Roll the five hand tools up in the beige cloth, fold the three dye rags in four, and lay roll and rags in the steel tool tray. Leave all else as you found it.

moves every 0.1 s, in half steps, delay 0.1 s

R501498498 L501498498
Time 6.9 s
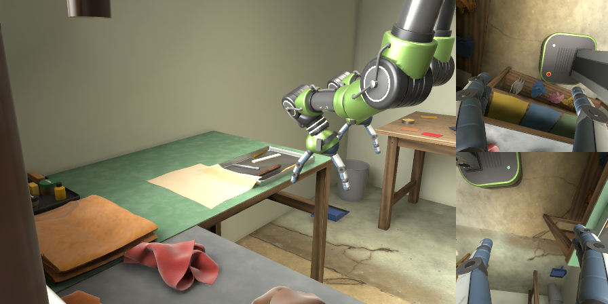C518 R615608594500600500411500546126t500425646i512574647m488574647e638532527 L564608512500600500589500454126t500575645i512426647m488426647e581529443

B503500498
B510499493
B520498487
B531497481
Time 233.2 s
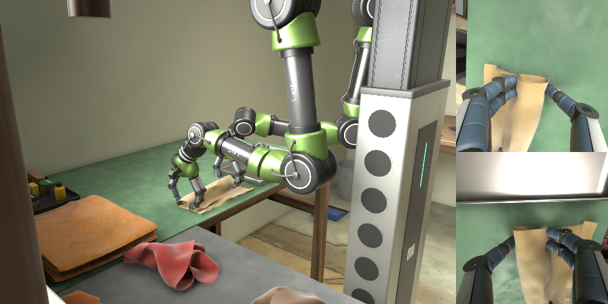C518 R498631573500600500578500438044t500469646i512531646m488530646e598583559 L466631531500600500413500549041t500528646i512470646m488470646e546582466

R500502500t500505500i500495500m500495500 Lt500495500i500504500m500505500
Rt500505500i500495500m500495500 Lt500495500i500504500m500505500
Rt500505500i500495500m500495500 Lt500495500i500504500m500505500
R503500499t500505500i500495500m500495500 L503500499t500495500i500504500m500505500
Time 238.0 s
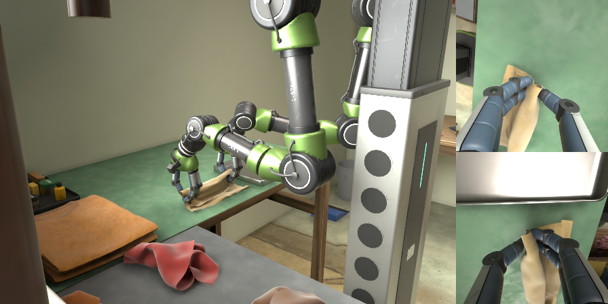C518 R499627573500600500578500438000t500491647i512507647m488508648e598583559 L466626531500600500413500549000t500506646i512491647m488489647e545582466

R504476505 L500476507
R504478505 L500476507
R504478505 L500478507
R504478505 L499478509500502500500
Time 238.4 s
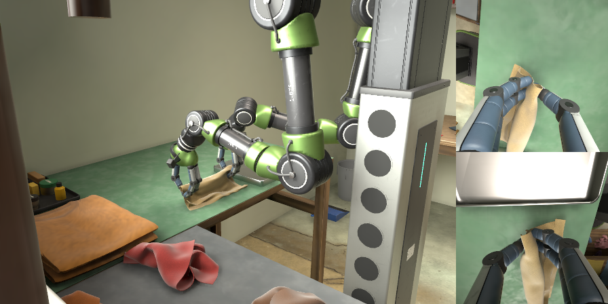C518 R499623574500600500578500438000t500491647i512507647m488508648e598583559 L465623533500600500413500549000t500506646i512491647m488489647e544582467

R504478505 L500478507
R505478506 L500478510
R504476508 L502478508
R504476508 L499478509
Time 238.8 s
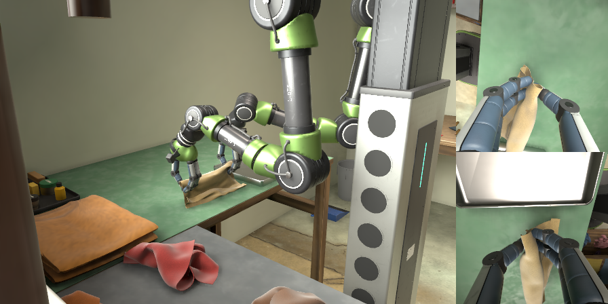C518 R500620575500600500579500438000t500491647i512507647m488508648e597583559 L465619534500600500413500550000t500506646i512491647m488489647e543582468

R503478507 L499476509
R504478505 L499476509
R504478505 L500478507
R504480505 L500480507500502500500
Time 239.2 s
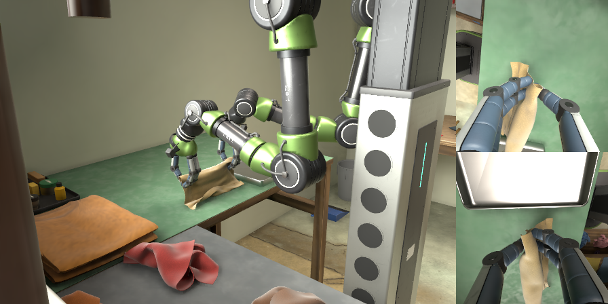C518 R500616576500600500578500438000t500491647i512507647m488508648e597583559 L465616536500600500413500550000t500506646i512491647m488489647e541583470

R504484505 L501484506
R503488502 L502488504
L502492501
hold
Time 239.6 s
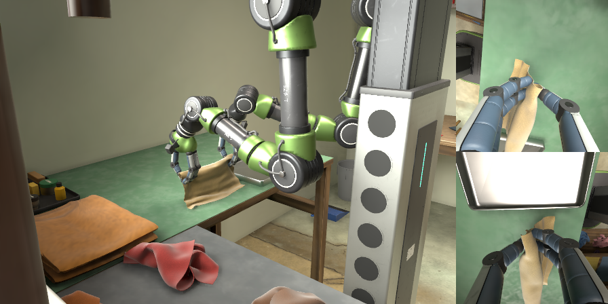C518 R500614577500600500578500438000t500491647i512507647m488508648e596583559 L464614537500600500414500551000t500506646i512491647m488489647e539583471

hold
hold
hold
hold
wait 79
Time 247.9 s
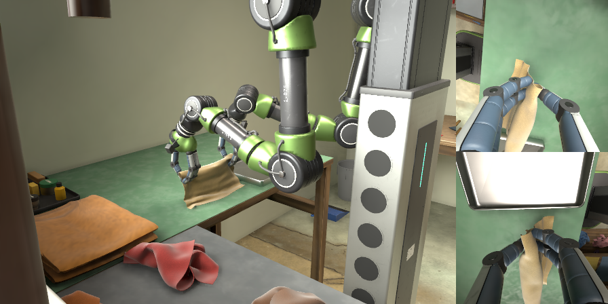C518 R500614577500600500578500438000t500491647i512507647m488508648e596583559 L464614537500600500414500551000t500506646i512491647m488489647e539583471

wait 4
R501496506 L500496507
R500492514 L497492515
R494486530 L491486530
R491482542499502502500 L488482543
R488478553499504502500 L483478554
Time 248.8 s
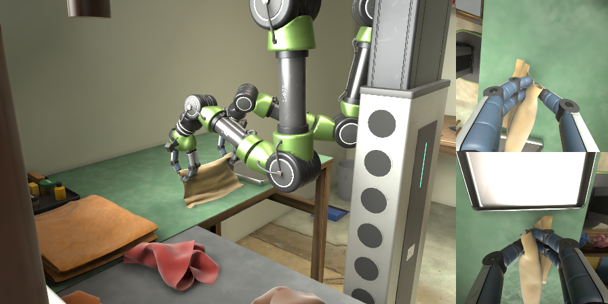C518 R500613579500600500579500438000t500491647i512507647m488508648e595583560 L464613539500600500414500551000t500506646i512491647m488489647e538583473

R488476557 L484476559
R488474560500504500500 L481476562
R488474560 L483476564
R486474559502504501500 L481476562502498501500
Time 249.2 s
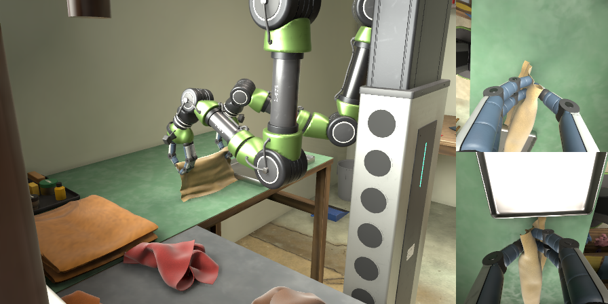C518 R497610588500600499577500437000t500491647i512507647m488508648e591582562 L461609549500600500414500551000t500506646i512491647m488489647e530584480

R486476559502504501500 L481474562
R488476560 L481476562
R487478561500504500500 L481476562
R486484563500504500500 L483484564
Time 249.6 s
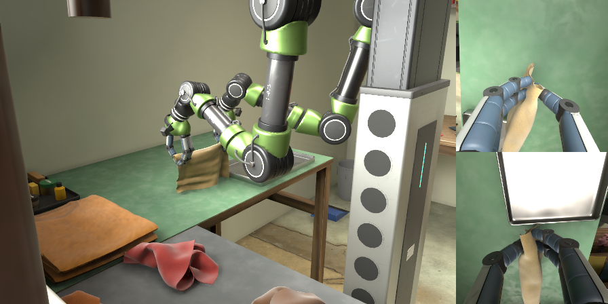C518 R495606598500600500576500435000t500491647i512507647m488508648e586581565 L458606559500600500413500550000t500506646i512491647m488489647e523583488

R485490565 L482490565
R482494565502504501500 L482496565501502498500
R482498565502504501500 L482496565
R481498567 L482498565
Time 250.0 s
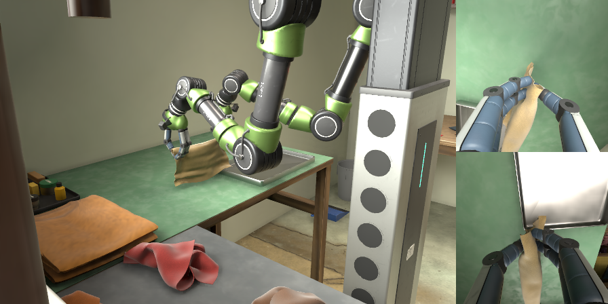C518 R492604608500600499575500434000t500491647i512507647m488508648e581579568 L454604570500600500414500550000t500506646i512491647m488489647e518581497

R484498566500504500500 L482498565502502501500
R484498566500504500500 L481498567
R484498566 L481498567
R482498568502504501500 L481498567
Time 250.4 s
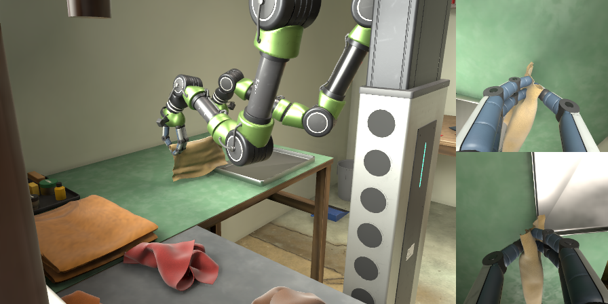C518 R489604620500600499573500432000t500491647i512507647m488508648e576577573 L451604581501600500414500551000t500506646i512491647m488489647e513578505

R481498567502504501500 L482500565
R482500565 L482500565
R482498565502504501500 L482498565500502500500
R484498566500504500500 L480498564
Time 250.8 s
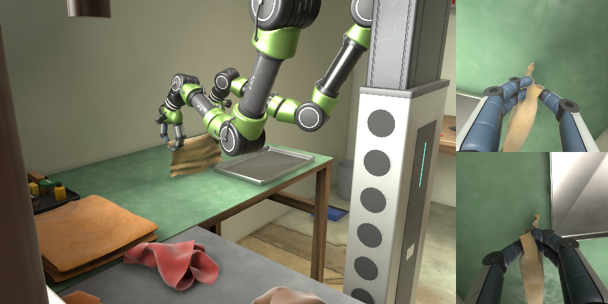C518 R485605631500600500572500430000t500491647i512507647m488508648e571574579 L448605593500600500414500551000t500506646i512491647m488489647e508574514

R482498568500504500500 L480498564
R482498568500504500500 L482498565502502501500
R482498565502504501500 L482498565
R482498565502504501500 L482498565
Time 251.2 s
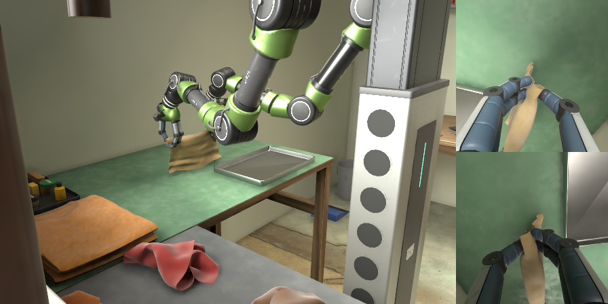C518 R482605642500600499570499429000t500491647i512507647m488508648e565569585 L445605604501600500415501552000t500506646i512491647m488489647e504568523

R485500565502504501500 L481500562
R487506561501504503500 L484508559
R491518555501506503500 L490518554
R501532537 L499532536
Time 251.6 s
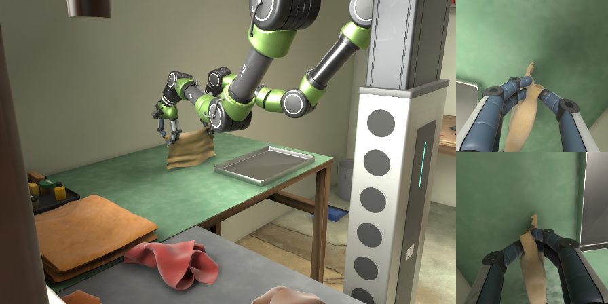C518 R479605653500600500569500427000t500491647i512507647m488508648e561565591 L442605615500600500415500553000t500506646i512491647m488489647e500561531

R511542520502504501500 L509544518
R521548498 L519550496
R528550480 L528550480
R533550469 L533550469
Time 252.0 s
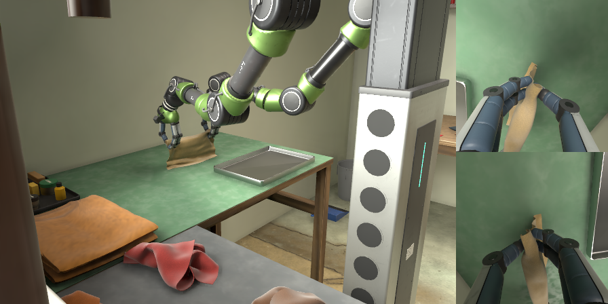C518 R480612658499600500567500426000t500491647i512507647m488508648e561564593 L442612620500600500415500553000t500506646i512491647m488489647e500559534

R535548466500500500500 L535550463
R537548464 L535550463
R537548464 L537550464
R535546466 L535548466
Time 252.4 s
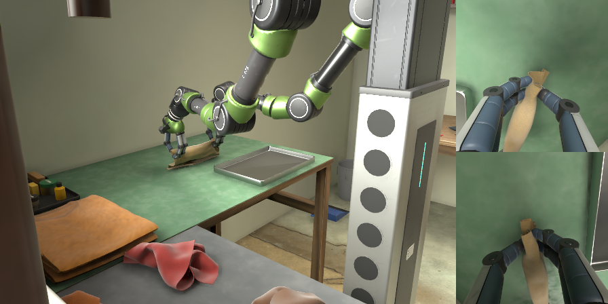C518 R485621653500600500567500426000t500491647i512507647m488509648e567569588 L448621615500600500415500553000t500506646i512491647m488489647e504565529

R533544469 L533544467
R527536475 L525534474
R520526482 L518526481
R510514490
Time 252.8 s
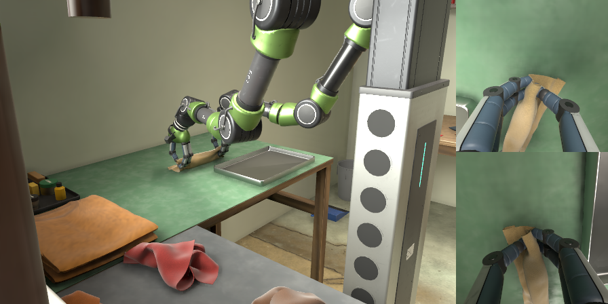C518 R490628648500600500567500426000t500491647i512507647m488508648e573573584 L453628610500600501415500553000t500506646i512491647m488489647e508569523

L505508493
L502502497
hold
hold
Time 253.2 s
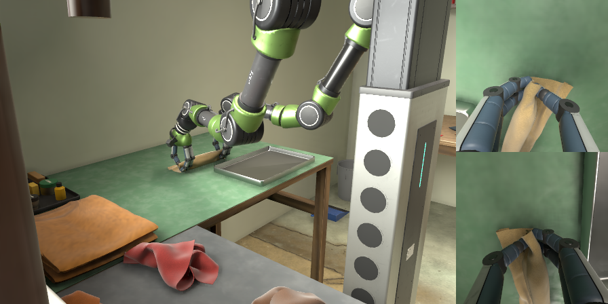C518 R491630647499600500567500426000t500491646i512507648m488508648e574574583 L454630608500600501415500553000t500506646i512491647m488489647e509570522

hold
hold
R502498497
hold
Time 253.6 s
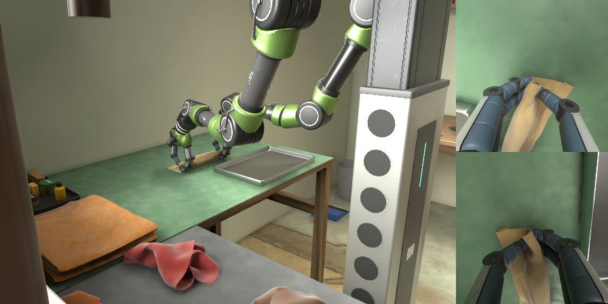C518 R491630647500600500567500426000t500491646i512507648m488508648e574574583 L454630608500600501415500553000t500506646i512491647m488489647e509570522

hold
hold
Rt500514493m500490495 Lt500487494i500510496
Rt500504497i500500498m500499498 Lt500498497i500501498m500501498
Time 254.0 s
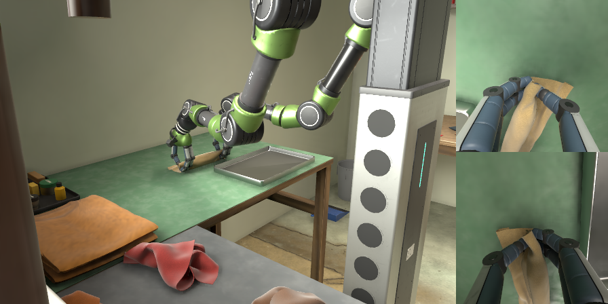C518 R491630647500600500567500426000t500491646i512507648m488508648e574574583 L454630608500600501415500553000t500506646i512491647m488489647e509570522

Rt500484500i500517500m500516500 Lt500518500i500484500m500485500
Rt500473500i500524500m500521500 Lt500526500i500477500m500480500
Rt500474500m500527500 Lt500530500i500478500m500478500
Rt500482499i500519499 Li500482499m500483499
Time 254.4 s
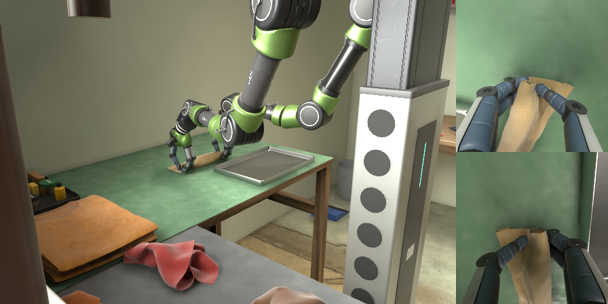C518 R492630647500600500567500426023t500479646i512520647m488519647e574574583 L454630608500600500415500553023t500520646i512480647m488479647e509570522

Ri500511499
Li500494500m500495500
hold
hold
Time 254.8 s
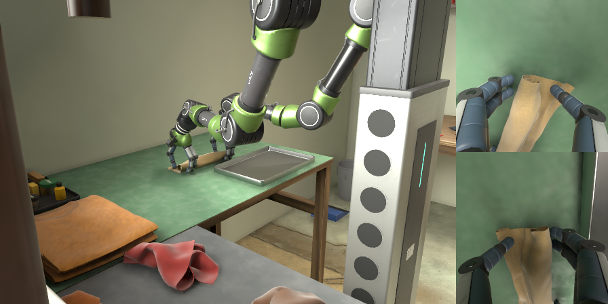C518 R492630647500600500567500426059t500462645i512537647m488538647e574574583 L454630608500600500415500553059t500539645i512463646m488463646e509570522

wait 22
L502498497
hold
hold
hold
R501494498t500496500i500504500m500504500 L501492498t500504500i500496500m500496500
R501488498t500495500i500505500m500505500 L501486498t500505500i500495500m500495500
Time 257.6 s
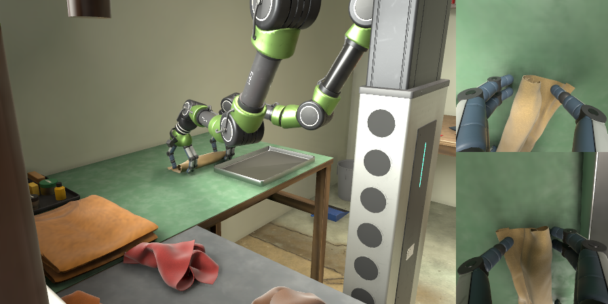C518 R491630647500600500567500426060t500461645i512538647m488538647e574574583 L454630608500600500415500553060t500539645i512462647m488462647e509570522

R501476498 L502476497
R502466497 L502466497
R502456497 L502456497
R503452495 L502452497i500499500
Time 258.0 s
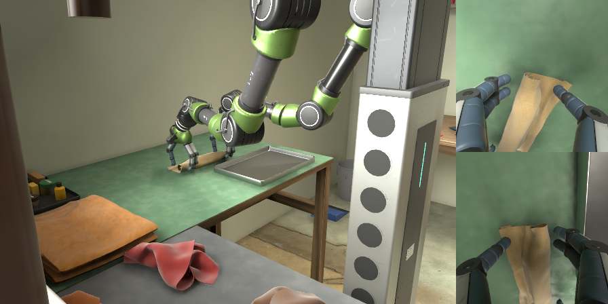C518 R492626646500600500567500426069t500456645i512542647m488543647e574574583 L454626608500600501415500553069t500544645i512458647m488457647e509571521

R503452495 L502452497
R503454495 L502454497
R502464497 L504462498
R502474497 L501472498
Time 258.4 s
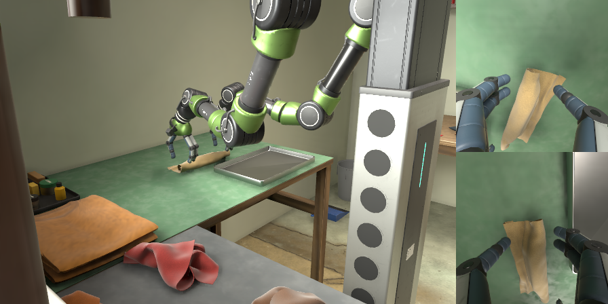C518 R492619646499600500567500426069t500456645i512543647m488543647e574574583 L454619608500600501415500553069t500544645i512457647m488457647e509571521

R501484498
L501492498
hold
hold
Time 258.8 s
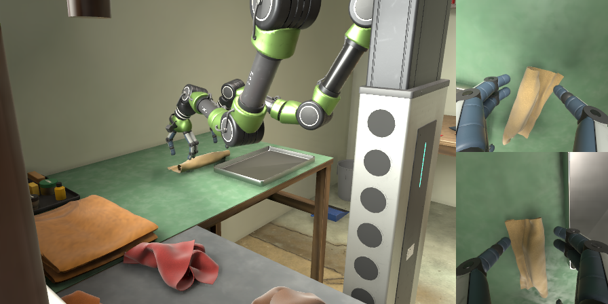C518 R492616646500600500567500426069t500456645i512543647m488543647e574574583 L455616608500600501415500553069t500544645i512457647m488457647e509570522

hold
R499500494503500502500 L506500502502504504500
R494500488507498507500 L512502508506506509500
R487504477514496515500 L525504517513510516500
R479506466522494520500 L535506527519514522500
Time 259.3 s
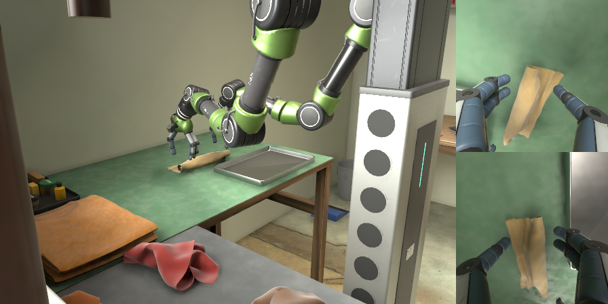C518 R491616645497600502567503426069t500456645i512543647m488543647e574574582 L455617609497600502416497554069t500544645i512457647m488457647e510571521

R476512461526494525500 L542510531522518528500
R473516462526494525500 L541516533522518528500
R474526470519496518500 L527526531518512520500
R476536481 L515536527
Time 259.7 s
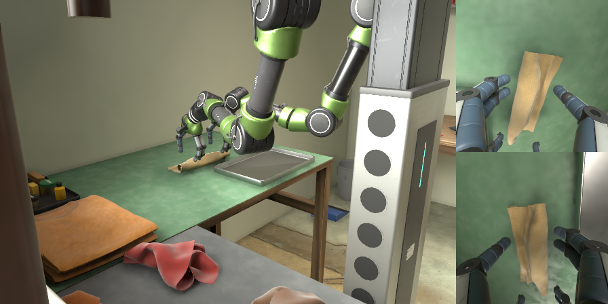C518 R487619640484598515568522430069t500456645i512543647m488543647e580578575 L461619614484598515423478561069t500544645i512457647m488457647e516575516

R483536493 L504536522
R487530498 L500528514502502501500
L500516507
hold
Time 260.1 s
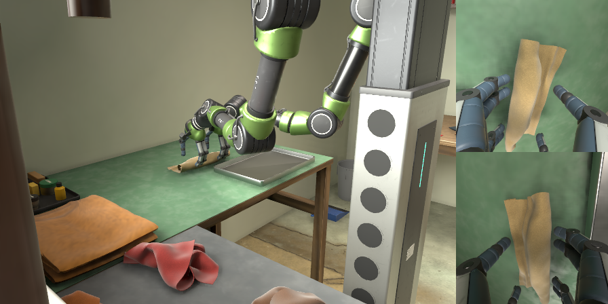C518 R484624639482597518568526431069t500456645i512543647m488543647e581579573 L462624618482597518425474561069t500544645i512457647m488457647e517575516

hold
hold
R501500498
hold
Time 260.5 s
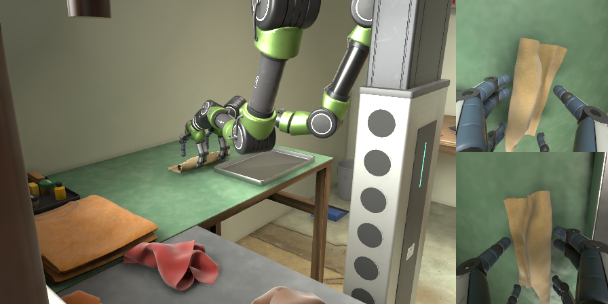C518 R483625639482597518568526431069t500456645i512543647m488543647e581579574 L462625618482597518425474561069t500544645i512457647m488457647e517575516

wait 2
R500498500 L500498500
R496498502 L499496502
R494496505 L495496504500498500500
R493496507499498502500 L493496507
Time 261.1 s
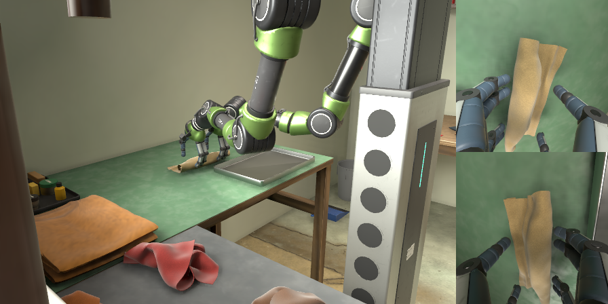C518 R483625639482597518568526431069t500456645i512543647m488543647e581578574 L462625618482597518425474561069t500544645i512457647m488457647e517575516

R492494509 L490494508
R492494509 L492492509
R493492507 L493490507
R493490507 L493490507
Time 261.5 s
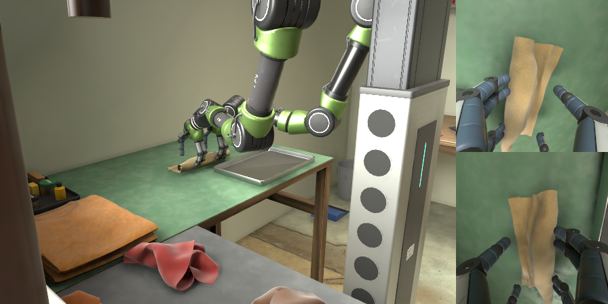C518 R482624640481597517568526431069t500456645i512543647m488543647e579578575 L461624620481597518425474561069t500544645i512457647m488457647e516574518

R491490506 L491490506
R490490508 L491492506
R490490508 L493492507
R493490507 L492492509
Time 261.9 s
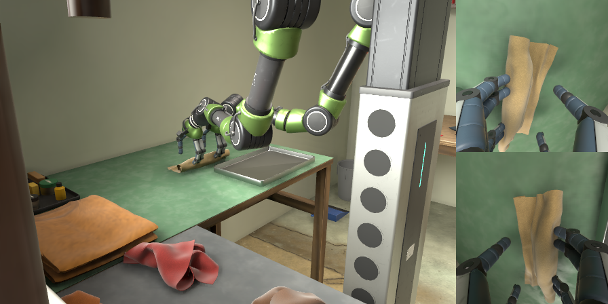C518 R480623642481597517568526431069t500456645i512543647m488543647e577577576 L459623621481597518425474561069t500544645i512457647m488457647e515573520

R493492507 L492490509
R493492507 L490490508
R492492509 L491492506
R492492509 L491492506
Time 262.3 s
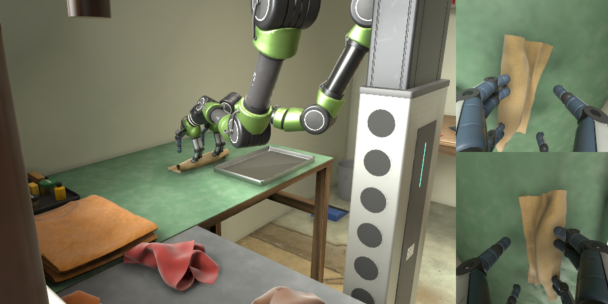C518 R479622643481597517568526431069t500456645i512543647m488543647e576576577 L458622623481597518425474561069t500544645i512457647m488457647e514572522

R492492509 L492492509
R492492509 L492492509
R490492508 L492492509
R490492508 L490492508
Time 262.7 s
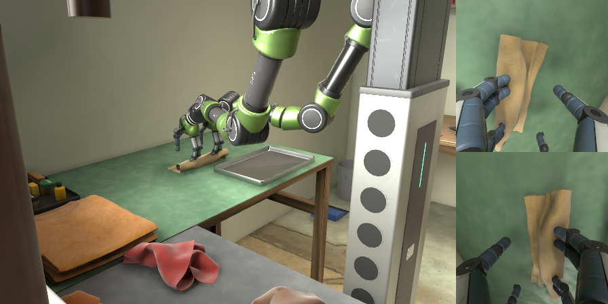C518 R477621645481597517568526431069t500456645i512543647m488543647e574575578 L456621624481597518425474561069t500544645i512457647m488457647e513570523

R490492508 L490492508
R492492509 L490494508
R492494509 L492494509
R492496509 L492494509
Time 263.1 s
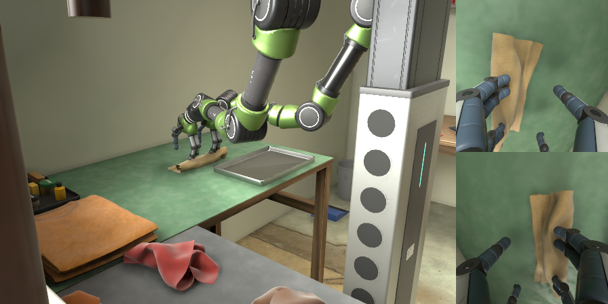C518 R475620646481597517568526431069t500456645i512543647m488543647e572574580 L454620626482597518425474561069t500544645i512457647m488457647e512569525

R490496508 L492496509
R490496508 L490496508
R490496508 L490496508
R492496509 L490496508
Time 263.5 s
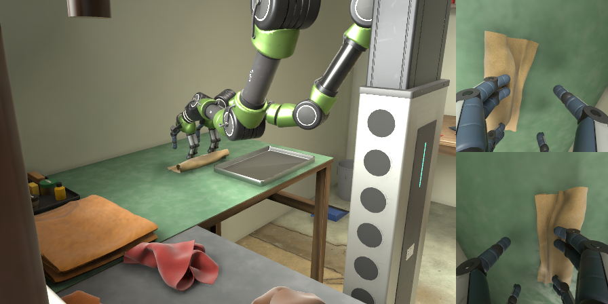C518 R473619648481597517568526431069t500456645i512543647m488543647e570573581 L453619628482597518425475561069t500544645i512457647m488457647e510568527

R490496510 L492496509
R490496510 L492498509
R490498508 L490496510
R490498508 L490498508
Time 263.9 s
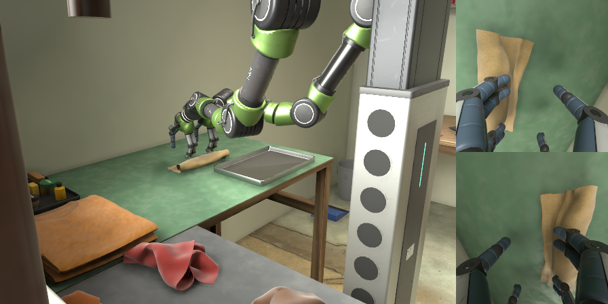C518 R472619650481597517568526431069t500456645i512543647m488543647e568572583 L451619629481597518425474561069t500544645i512457647m488457647e509566529

R490498508 L490498508
R492498509 L490500508
R492498509 L490500508
R492500509 L490498508
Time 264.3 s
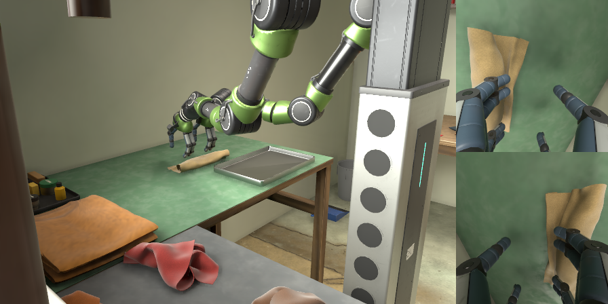C518 R470619652481597517568526431069t500456645i512543647m488543647e566570584 L449619631482597518425475561069t500544645i512457647m488457647e508564531

R490500508 L490500508
R490500508 L490500508
R490500508 L492500509
R492502509 L492500509
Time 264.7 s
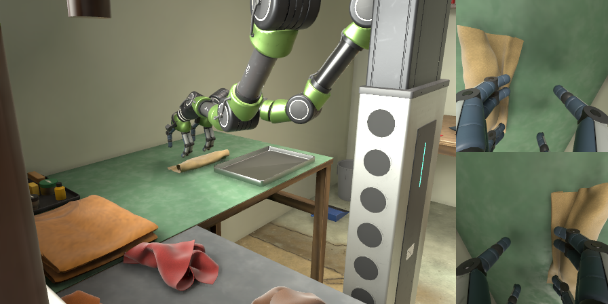C518 R468619653481597517568526431069t500456645i512543647m488543647e564569585 L447619633482597518425474561069t500544645i512457647m488457647e507562533

R492500509 L492500509
R492500509 L490502508
R492500509 L490500508
R492502509 L490502508
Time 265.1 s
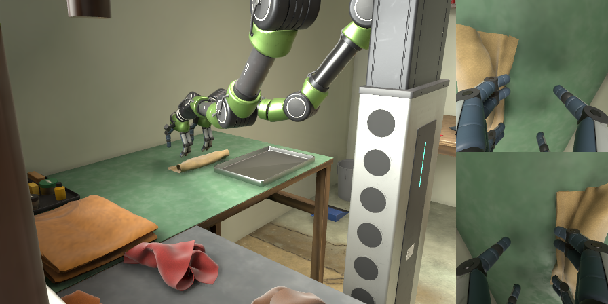C518 R466620655481597517568526431069t500456645i512543647m488543647e563567587 L446620634482597518425474561069t500544645i512457647m488457647e505560535

R492502509 L492502509
R490502508 L493502507
R493502507 L494500505
L496500502
